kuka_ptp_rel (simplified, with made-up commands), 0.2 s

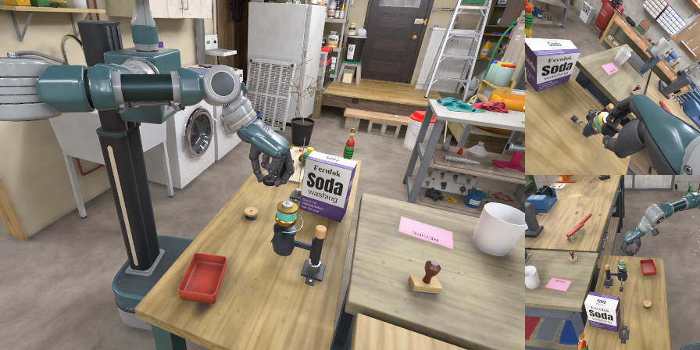R joints -9 101 13 115 -99 57 -145, 492 -362 239, 1 0 -100, 100 -3 1, 23, tips 14 28 124, 24 66 125, 6 66 125, -10 42 56, -22 42 51. Torso joints 607. Camera 539 -923 558, -10 87 -49, 99 14 5

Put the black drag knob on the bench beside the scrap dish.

PTP_REL {A1 9.98, A2 -14.86, A3 -2.34, A4 5.48, A5 -9.17, A6 14.32, A7 0.79}
GRIP(8.1)
